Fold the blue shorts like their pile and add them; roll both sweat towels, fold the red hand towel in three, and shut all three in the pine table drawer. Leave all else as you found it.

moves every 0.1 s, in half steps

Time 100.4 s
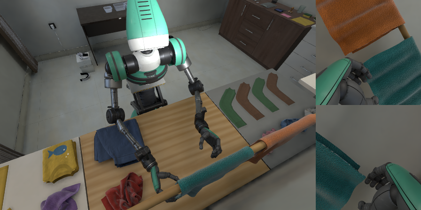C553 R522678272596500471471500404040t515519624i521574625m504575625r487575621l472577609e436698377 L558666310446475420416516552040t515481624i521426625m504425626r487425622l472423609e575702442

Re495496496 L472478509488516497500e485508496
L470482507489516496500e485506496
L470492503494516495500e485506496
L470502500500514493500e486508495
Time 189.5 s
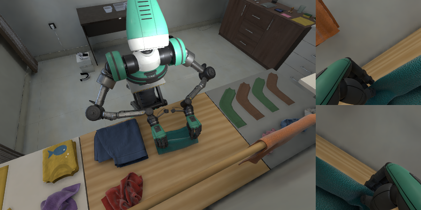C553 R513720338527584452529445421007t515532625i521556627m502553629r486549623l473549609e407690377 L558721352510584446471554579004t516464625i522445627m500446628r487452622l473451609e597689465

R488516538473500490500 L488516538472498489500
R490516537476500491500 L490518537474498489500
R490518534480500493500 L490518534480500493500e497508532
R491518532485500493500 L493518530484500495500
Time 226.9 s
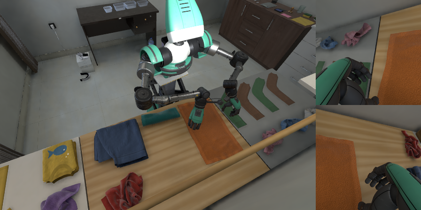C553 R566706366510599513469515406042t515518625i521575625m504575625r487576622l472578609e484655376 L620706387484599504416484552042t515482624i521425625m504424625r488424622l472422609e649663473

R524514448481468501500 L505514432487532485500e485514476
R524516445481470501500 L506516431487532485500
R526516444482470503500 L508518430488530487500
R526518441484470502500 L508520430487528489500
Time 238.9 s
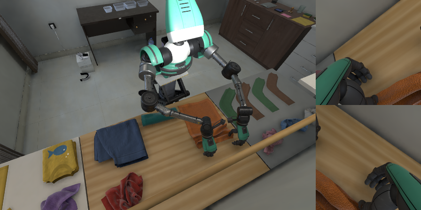C553 R580725335501598520534519408036t515521625i521572625m504573625r487573621l473574610e490662376 L624725350485598515467481592036t515478624i521427625m504427625r488427621l472425610e629668450

R506504478515500504500 L509504478515498504500
R507504482512500506500 L512504479512498503500
R507502482512500506500 L509504481512500503500
R503502488 L504504492508500501500
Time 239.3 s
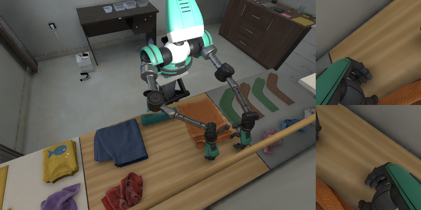C553 R582725331497595532533531411036t515521624i521572625m504573625r487573621l473574610e499662377 L625726346481595526468469590036t515478624i521427625m504427625r488427621l472425610e612663438

R499502496503502500500
hold
hold
hold
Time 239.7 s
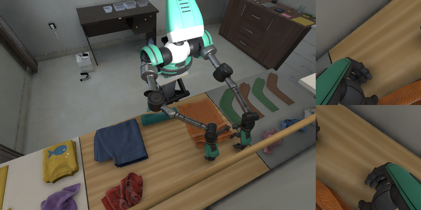C553 R582726331498595533532532411036t515521625i521572625m504573625r487573621l473574610e500663377 L626726346481595526468469589036t515478624i521427625m504427625r488427621l472425610e609662437

hold
R499500498
R499500498
hold
hold
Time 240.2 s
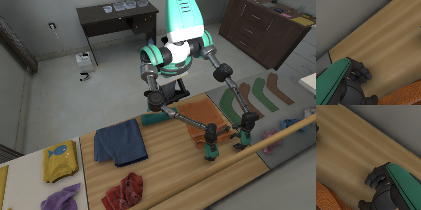C553 R581726330498595532532531411036t515521625i521572625m504573625r487573621l473574610e500663378 L626726346482595526467469589036t515478624i521427625m504427625r488427621l472425610e609662437

R496492508497504500500t500504500i500498501m500497501r500496500l500498500 Lt500502500i500498500m500499500r500498500l500498500
R491486519494508499500t500505500i500497501m500496501r500495500l500497500 L500498503
R488482531490514497500i500496500m500495500l500497500 L498496507i500499500
R486480538488520497500t500504499m500498499l500497500 L496496511
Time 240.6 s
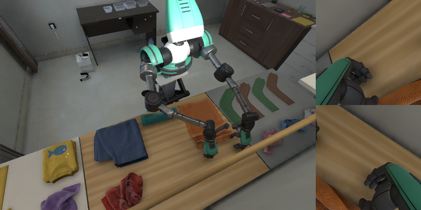C553 R580724334500596529527527408029t515525624i521569626m504569626r487568621l473572610e495662377 L626726346482595526467469589039t515480624i521426625m504426625r487426621l472423610e612663438

R486484538486522495500t500509498i500495499m500497499e462486496 L495496514
R486490535488522497500t499500500i500499500m500499500 L493498518
R488498534486522498500 L492500523
R489506533487522499500 L493500528
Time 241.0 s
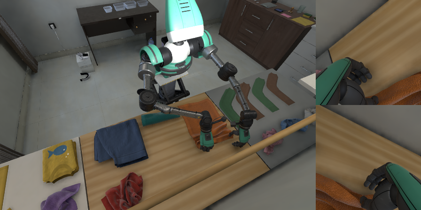C553 R577721341507598518512517402023t515528624i521567625m504567625r487568621l473570610e488660376 L624726350482595526467469589039t515480624i521426625m504426625r487425621l472423610e621666444

R491516529487522499500 L491498529
R493520525487522499500t500499500 L490502530
R496522515490516500500 L492508523
R499520508 L495514514
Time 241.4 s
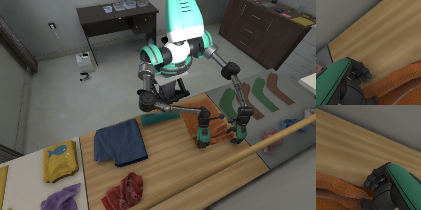C553 R576725345509599508499508400026t515526624i521567625m504567625r487568621l473570610e488662377 L623726355482595526467469589039t515480624i521426625m504426625r487425621l472423610e628668450

R500518503 L496518505
R500512500 L498518501e501502502
R500506500 L500510500
hold
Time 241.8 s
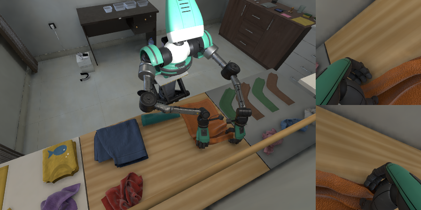C553 R576728346509599507497507400025t515526624i521567625m504566625r487568621l473570610e488664377 L622730356482595526467469589039t515480624i521426625m504426625r487425621l472423610e629669450

Rm499502501
hold
Rm499503501
hold
Rt500504500i500496500m500497501r500496500l500495500 Lt500496500i500504500m500504500r500504500l500503500
Lt500495500r500505500l500504500
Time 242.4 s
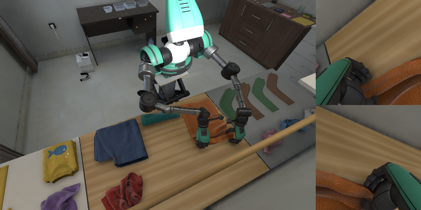C553 R576728346509599507497507400022t515528624i521565625m504564625r487566621l472568610e488664377 L622730356482595526467469589036t515479624i521428625m504428625r488427621l472424610e629669450

Rt500505500i500496500m500496500r500495500l500494500 L500502500i500504500
Rt500504500i500496500m500495500r500495500l500494499 Lt500496500i500504500m500504500r500505500l500504500
Rt500504500i500496500m500495500r500495500l500494499 L498502501t500497500i500504500m500504500r500505500l500505500
Rt500504500i500495500m500495500r500495500l500494500 L498502501t500497500i500504500
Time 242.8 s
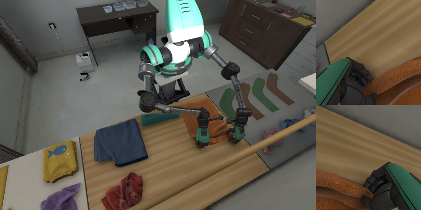C553 R576728346509599507497507400012t515533624i521560625m504559625r487560621l472560609e488664377 L622730356482595526467469589026t515474624i521433625m504433625r488434621l472430610e629669450

Rt500504500i500495500m500495500r500495500l500495500 L501504502t500497500i500504500m500504500r500505500l500505500
Rt500504500i500495500m500495500r500495500l500495500 Lt500496500i500504500m500504500r500505500l500506500
Rt500504500i500495500m500495500r500495500l500495500 L500502500t500496500i500504500l500506500
Rt500505500i500495500m500494500r500495500l500495500 Lt500496500i500504500m500504500r500505500l500506500
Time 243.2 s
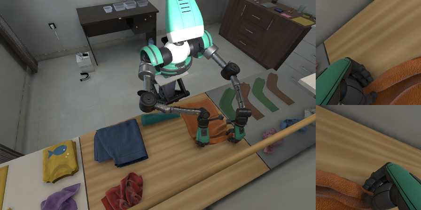C553 R576728346509599507497507400002t515537625i521555626m504553626r487554622l472554609e488664377 L622731356482595526467469589018t515470624i521437625m504437625r488439621l472437610e629670450

Rt500505500i500494500m500494500r500495500l500495500 L500502500t500496500i500505500m500504500r500505500l500506500
Rt500506499i500494499m500494499r500495500l501496500 L500502500t500496500i500505500r500505500l500506500
Rt500508499i500493498r500495500 L498502501t500495500i500505500m500504500r500505500l500506500
Rt501515495i499492497m501495497 L498502501t500494500i500506500m500504500r500505500l500506500
